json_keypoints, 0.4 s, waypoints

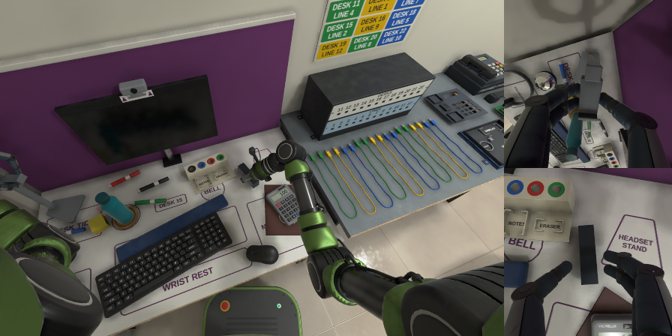R 582 2 820, 41 30 -86, 61 -79 2, 45, tips 0 -32 145, 12 31 147, -12 31 147. L 454 723 989, 0 0 -100, 100 -2 0, 22, tips 0 22 145, 12 -17 146, -12 -17 146. Base. Head 0 57. Camera 104 4 1597, 54 0 -84, 0 -100 0
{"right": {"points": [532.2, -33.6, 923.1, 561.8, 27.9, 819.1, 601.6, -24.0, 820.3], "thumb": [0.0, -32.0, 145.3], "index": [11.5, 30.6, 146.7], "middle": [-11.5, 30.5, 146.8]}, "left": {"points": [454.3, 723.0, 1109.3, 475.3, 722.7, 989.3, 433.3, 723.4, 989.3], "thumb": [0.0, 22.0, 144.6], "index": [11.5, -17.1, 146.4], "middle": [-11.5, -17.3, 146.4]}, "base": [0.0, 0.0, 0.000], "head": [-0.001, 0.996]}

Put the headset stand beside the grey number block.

{"right": {"points": [482.8, -65.9, 916.9, 512.3, 0.9, 807.6, 597.6, -39.8, 858.4], "thumb": [0.0, -53.0, 145.3], "index": [11.5, 51.6, 146.7], "middle": [-11.5, 51.5, 146.8]}, "left": {"points": [475.9, 625.7, 1147.5, 496.9, 631.1, 1028.6, 470.0, 635.1, 1027.2], "thumb": [0.0, -0.5, 135.2], "index": [11.5, 0.8, 139.4], "middle": [-11.5, 0.6, 139.4]}, "base": [-0.1, 0.0, 0.000], "head": [0.001, 0.996]}
